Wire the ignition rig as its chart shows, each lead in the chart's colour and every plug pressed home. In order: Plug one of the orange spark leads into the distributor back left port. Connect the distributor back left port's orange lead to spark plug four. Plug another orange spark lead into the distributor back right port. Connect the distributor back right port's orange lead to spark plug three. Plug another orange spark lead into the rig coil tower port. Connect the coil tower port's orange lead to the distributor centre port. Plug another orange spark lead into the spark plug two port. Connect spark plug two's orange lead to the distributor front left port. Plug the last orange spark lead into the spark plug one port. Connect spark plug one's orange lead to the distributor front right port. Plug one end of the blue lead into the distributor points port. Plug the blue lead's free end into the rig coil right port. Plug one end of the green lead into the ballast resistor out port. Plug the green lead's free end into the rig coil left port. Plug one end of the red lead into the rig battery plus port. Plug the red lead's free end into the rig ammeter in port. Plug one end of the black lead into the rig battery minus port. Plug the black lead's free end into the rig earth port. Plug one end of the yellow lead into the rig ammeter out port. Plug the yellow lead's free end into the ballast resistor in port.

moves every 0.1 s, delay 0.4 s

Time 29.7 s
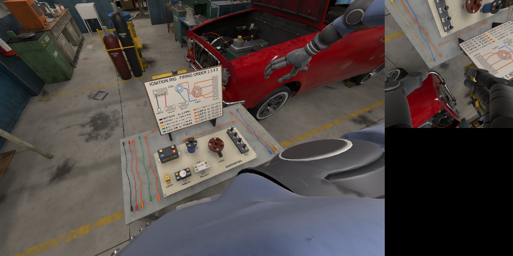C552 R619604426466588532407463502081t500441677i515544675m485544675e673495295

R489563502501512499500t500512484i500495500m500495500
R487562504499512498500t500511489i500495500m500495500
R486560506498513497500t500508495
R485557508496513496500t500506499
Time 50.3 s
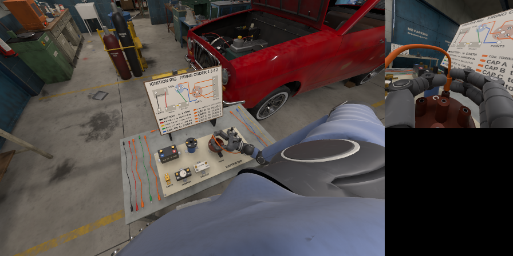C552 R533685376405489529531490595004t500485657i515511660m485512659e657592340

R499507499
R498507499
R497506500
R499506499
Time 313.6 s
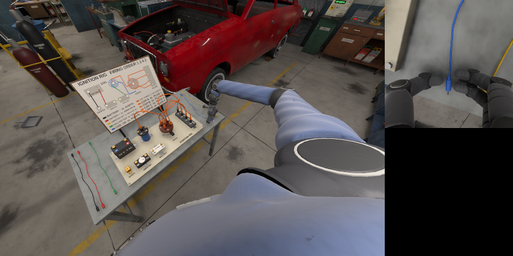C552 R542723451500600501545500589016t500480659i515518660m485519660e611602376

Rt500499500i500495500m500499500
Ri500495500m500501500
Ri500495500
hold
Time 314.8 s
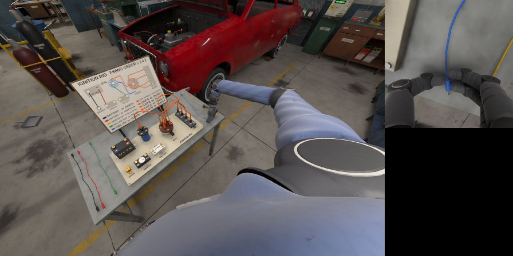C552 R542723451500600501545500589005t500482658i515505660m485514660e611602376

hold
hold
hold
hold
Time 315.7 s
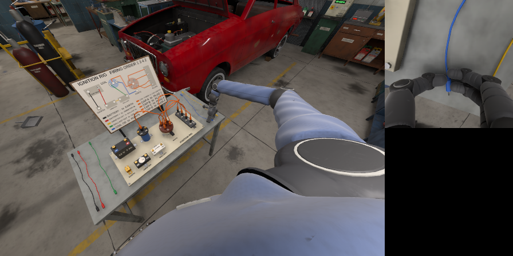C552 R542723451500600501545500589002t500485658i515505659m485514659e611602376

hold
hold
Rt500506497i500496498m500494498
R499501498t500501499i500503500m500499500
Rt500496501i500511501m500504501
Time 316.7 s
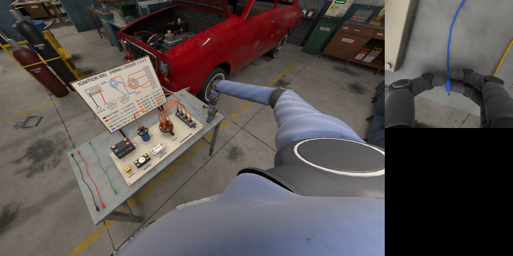C552 R541723451500600501545500589007t500483657i515511659m485515659e611602376

Ri500504502m500504502
Ri500502502m500504502
Rt500502501i500501501m500500501
Rt500505498i500497499m500497499
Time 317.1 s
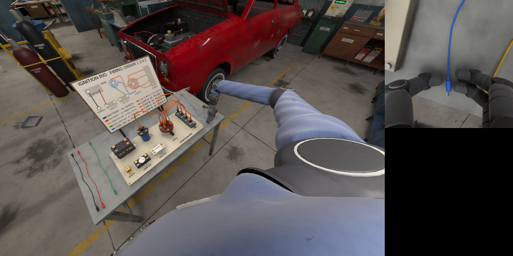C552 R542723451500600501545500589020t500479657i515522659m485519659e611602376

Rt500509497i500495498m500494498
Rt500508497i500494498m500494498
hold
Rt500503499i500497500m500497500
Rt500503500i500497500m500497500
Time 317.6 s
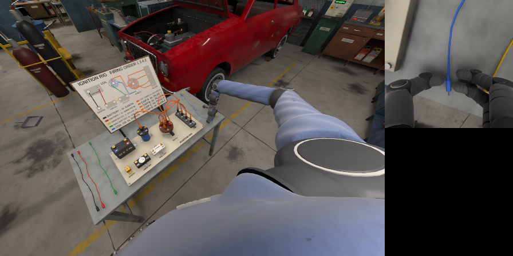C552 R542723452500600501545500589017t500481657i515522659m485519659e611602376

Ri500497500m500496500
Rt500503499i500496500m500496500
Rt500504499m500495500
Ri500496499m500495499
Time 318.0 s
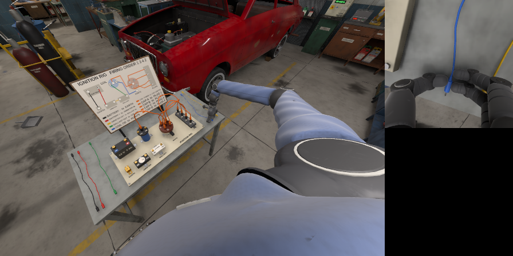C552 R542724451500600501545500589006t500487655i515517657m485515657e611602376

Rt500505498m500495499
Ri500496499m500494499
Rt500505498
hold
Rt500506498
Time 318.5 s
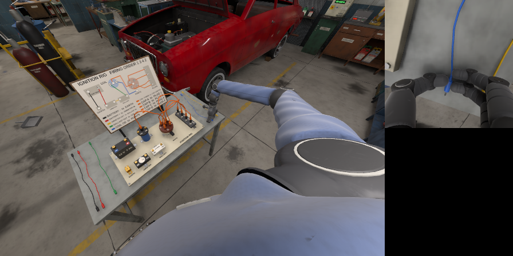C552 R542724451500600501545499589004t500488656i515515658m485514658e611602376

hold
hold
hold
hold
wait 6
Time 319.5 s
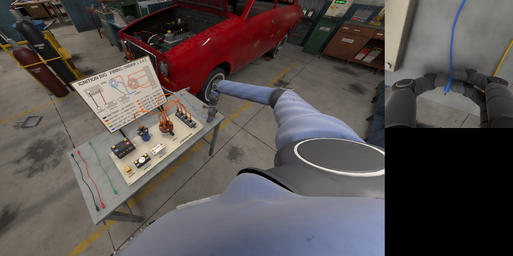C552 R542723451500600501545499589002t500489657i515514659m485513659e611602376

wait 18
R498488496500499501500e505494500
R497477492501499505500t500510495i500492497m500490496e518489495
R493470484504497513500t500513492i500489495m500487494e540487482
R489472474507496520500t500514491m500486493
R486478467508495525500t500514491i500490494
R484485465508495529500
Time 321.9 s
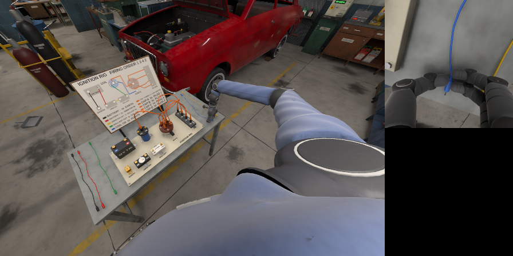C552 R541722451499600501544500590003t500489657i515514659m485513659e612601376

R483490466507495530500i500490495
R482492465507496531500m500485493
R480490464507498531500t500514491
R480487462508499530500e532494465
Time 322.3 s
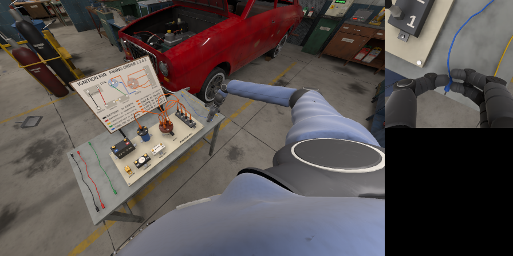C552 R536712442476597508540502592000t500490657i515512658m485513659e632596364

R479482461508500529500e526495470
R477478461508502528500
R474475459508504525500
R471472459508505522500
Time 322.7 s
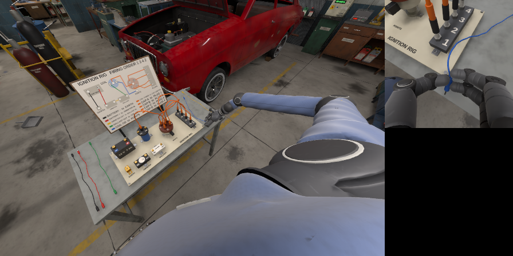C552 R527708428440579514533508594000t500490658i515511659m485513660e650593348

R465471458509506519500
R461473458509508516500
R455474461509509514500
R451475467509510513500e486542490
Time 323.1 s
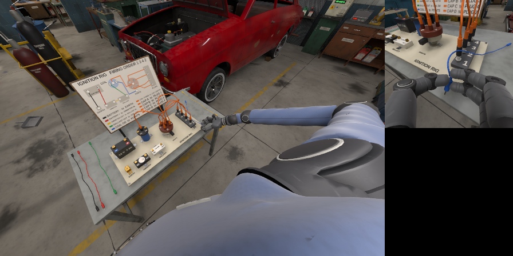C552 R517699413417551523532509594000t500490658i515511659m485513660e659592337

R444479477510511511500e476554492
R440484489509511510500e466564493
R438491501508510509500
R442496510507509508500
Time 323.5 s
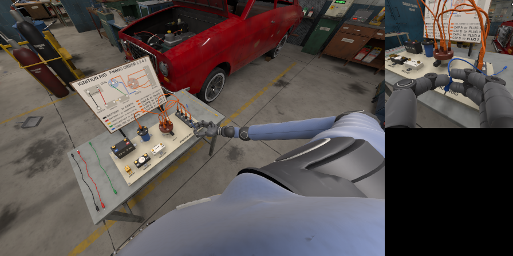C552 R501687398411528536539506592000t500490658i515511659m485513660e660600331

R451502514506508506500
R461506514505507505500
R475509510503504503500
R485511506502502502500
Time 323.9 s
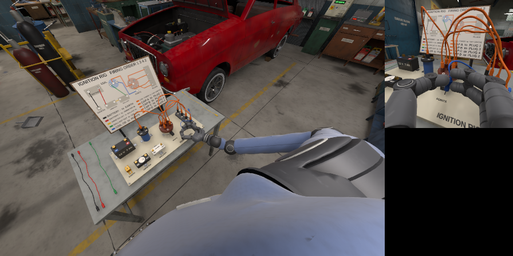C552 R478680394415511551551501586000t500490658i515511659m485513660e647624329

R493508503e490508501
R497503500500501500500e496502502
hold
hold
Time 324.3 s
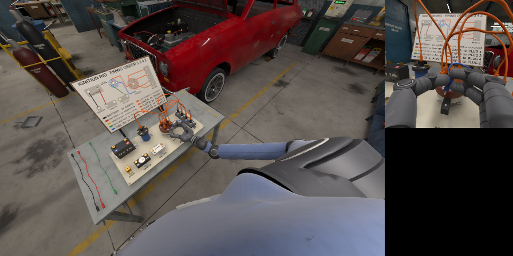C552 R462682399419501559559500581000t500490658i515511659m485513660e631644327

hold
hold
R498501498505500496500
R497504498509500492500
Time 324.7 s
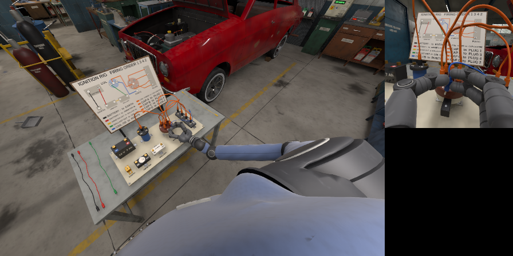C552 R460685401420500560560500580000t500490658i515511659m485513660e628646327

R496507497511500491500
R497508497509500492500
R498510497506500494500
R499510498503500497500
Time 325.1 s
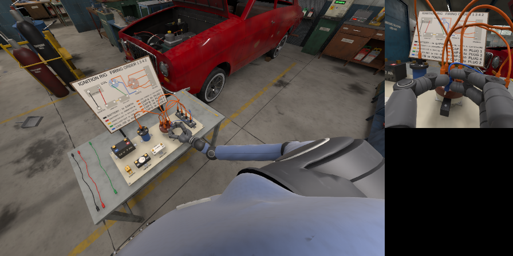C552 R460685400420500560560494580000t500490658i515511659m485513660e628646327

R500507498
hold
hold
hold
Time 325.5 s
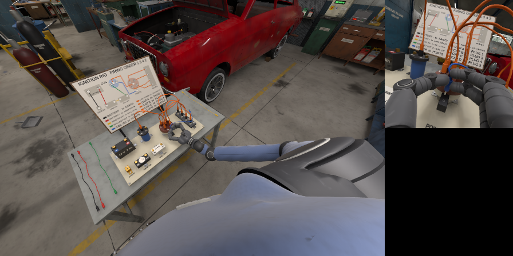C552 R459690400420502560558479579000t500490658i515511659m485513660e626647328

R499499499
hold
hold
R499498499501500499500
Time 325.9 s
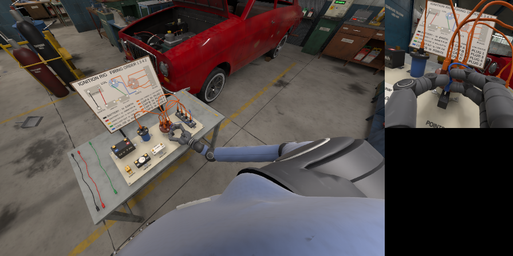C552 R459691400420502560558479579000t500490658i515511659m485513660e626648327

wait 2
R500499498
hold
R501500498500500501500
R501503498
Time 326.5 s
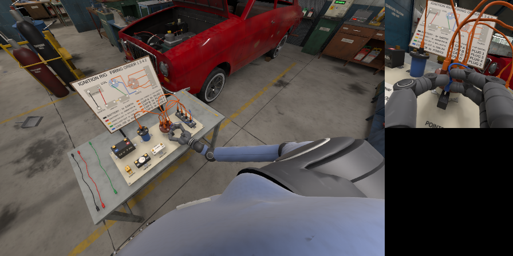C552 R459691400420502560558478578000t500490658i515511659m485513660e626648327

R501505499501500501500
R499504501501500501500
R497503502
R496501501
R498501500
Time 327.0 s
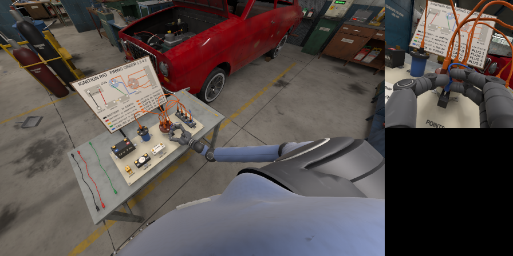C552 R459692400420501560558479579000t500490658i515511659m485513660e626648327

R499501500e500498503
R500501499e500498503
R500502498t500515490i500490494
R500502498
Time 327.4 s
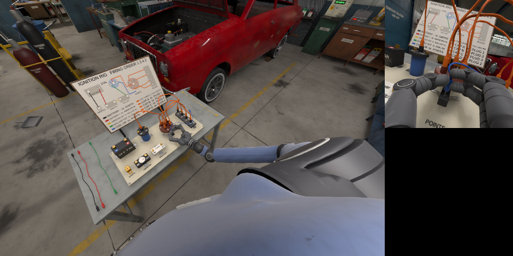C552 R458694401420500560558479578000t500490658i515511659m485513660e624650326

hold
hold
R501501498
R502502497
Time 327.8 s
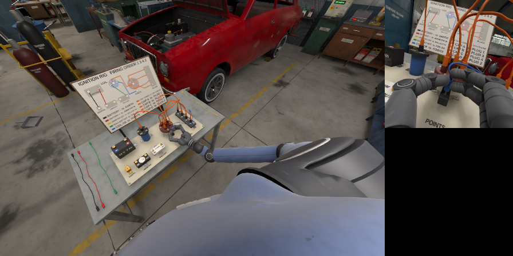C552 R458694401420500560558479578000t500490658i515511659m485513660e624649327

R501505497
R500508498
R500510498
R501510498
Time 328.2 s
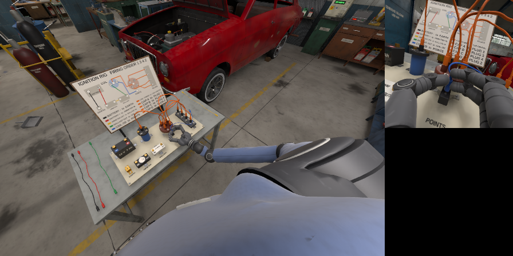C552 R459695401420500560558479578000t500490658i515511659m485513660e624649327

R501509498
hold
hold
R501504498
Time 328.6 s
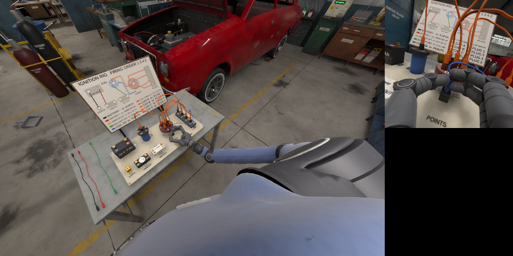C552 R459697401420499560559479578000t500490658i515511659m485513660e623650326

R501503497
R501504497
R501505497
R501507497
R501508497
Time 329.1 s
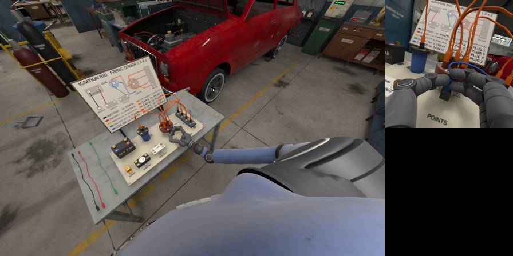C552 R459697401420500560559479578000t500490658i515511659m485513660e623651326

R501509497
hold
hold
R502509497
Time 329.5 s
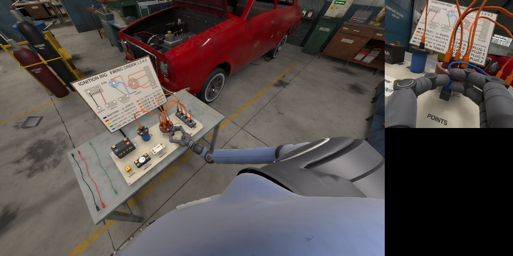C552 R459698401420499560559479578000t500490658i515511659m485513660e623651326

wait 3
R501503497
R500498497
Rt500516489i500489494m500484492
R500498498
hold
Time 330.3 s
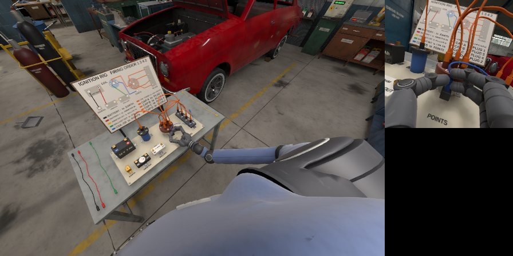C552 R459698401420499560559479578000t500490658i515511659m485513660e623651326

hold
R500501498
R500503498
hold
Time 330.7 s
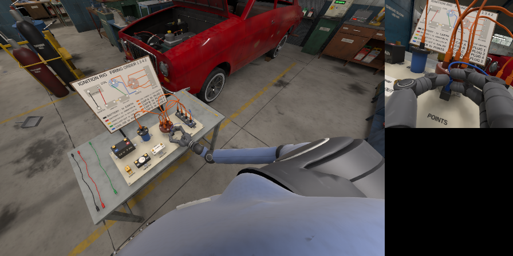C552 R459697400420500560558479578000t500490659i515511659m485513661e623651325

hold
R500501498
R500500498e501498503
R500499498
hold
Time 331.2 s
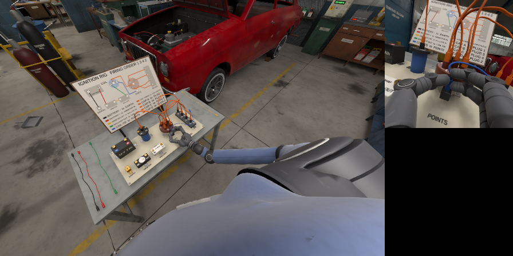C552 R459697400420500560558479578000t500490659i515511659m485513661e623651326

hold
Rt500514490i500491494m500485492
Rt500503496i500499498m500494496
Rt500492499i500507500m500505499
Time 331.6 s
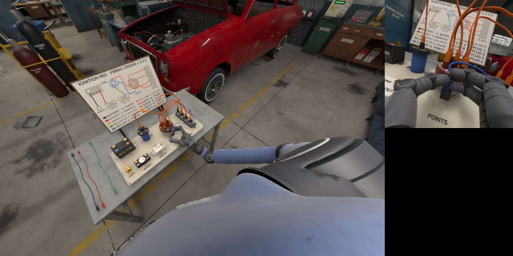C552 R459697400420500560558479578000t500490659i515511659m485513661e623650326

R500499498t500487501i500510500m500509499
Rt500486502i500510501m500509500
Rt500493501i500506501
Rt500498499i500502500m500502500
R501497498t500501499
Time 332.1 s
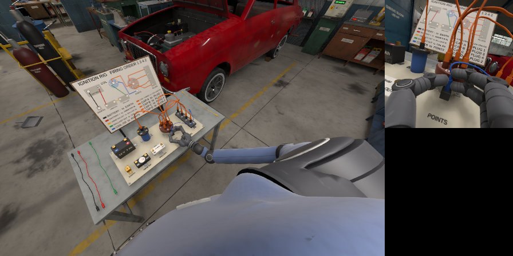C552 R459697400420500560558479578007t500486658i515515659m485515660e623650326

R508493493i500499500
R518487488500499500500
R531481490499495498500e537469499
R540477497498491495500
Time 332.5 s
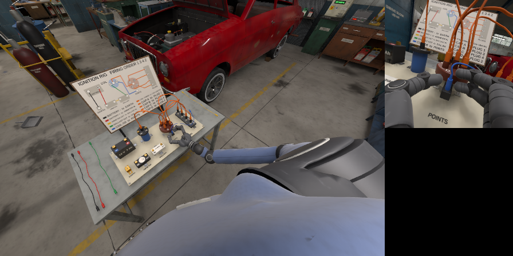C552 R459697400420500560558479578024t500476659i515522660m485522660e623650326

R544480508497486493500
R542485519496482491500
R540491527496480489500
R537493530497479487500
